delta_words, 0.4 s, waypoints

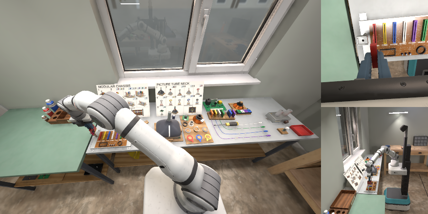R -466 606 396, 0 100 3, 100 0 7, 11. Base. Camera 771, 0 72 69, 100 0 0

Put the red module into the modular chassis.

R right 3 down 22 away 8 tipaway 0 close 11 B500500500
